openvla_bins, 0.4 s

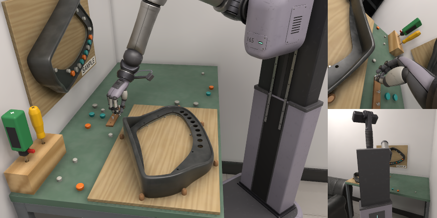R -161 7 1051, 1 87 49, -64 39 -66, 3, tips 13 32 104, 20 49 105, 6 47 105, -8 34 53. Base. Camera 583, -1 -87 -49

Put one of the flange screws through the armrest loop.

172 127 114 126 92 109 0 128 128 128 128 128 128 128 128 128 128 128 128 128 128 128
